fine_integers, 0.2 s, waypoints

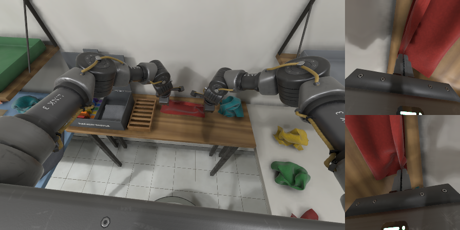R 666 -125 27, 40 1 -92, 92 0 40, 2. L 690 98 27, 40 -1 -92, -92 0 -40, 2. Base. Head 6 54. Camera 123 7 679, 58 6 -81, 10 -99 0
66557,-12453,2661,19955,19957,4271,179,68969,9808,2654,-19950,20083,-4258,181,0,0,0,1004,9511

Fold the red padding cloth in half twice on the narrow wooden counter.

64295,-11869,5279,19886,19937,4197,0,66706,9844,5435,-20415,20462,-3469,0,-10,0,0,1023,9479
